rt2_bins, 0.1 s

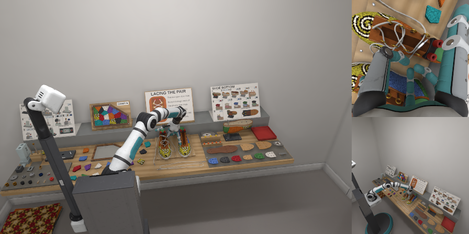R 644 -326 117, 13 38 -91, 88 -46 -7, 15, tips 0 -16 132, 108 -35 133, 9 13 133, -9 12 133, -113 -37 129. Base. Camera -833 -279 1203, 85 -6 -53, -10 -99 -5

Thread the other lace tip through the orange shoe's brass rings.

0 128 129 126 134 128 123 231 128 128 128 128 128 128 128 128 128 128 128 128 128 128 128 128 128 128
